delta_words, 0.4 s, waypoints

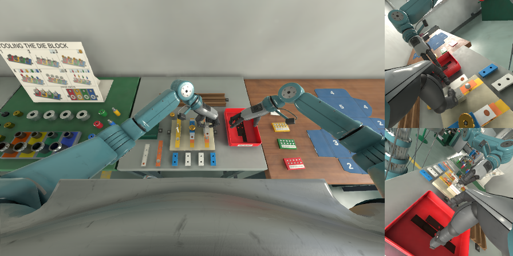R 244 537 304, 0 100 0, -100 0 -1, 96, tips 16 -11 124, 23 102 126, 6 100 126. L 69 525 285, 0 99 -17, -100 1 0, 6, tips 18 -31 107, 18 -61 108, 7 -44 65. Base. Head 0 62. Camera 610, 0 88 47, 100 0 0

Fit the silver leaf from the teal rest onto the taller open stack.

R down 1t499499500i501504499m501506500 L right 1 down 5 ccw 1 tipright 1 close 6t500497498i500504498m500500500 B500500500
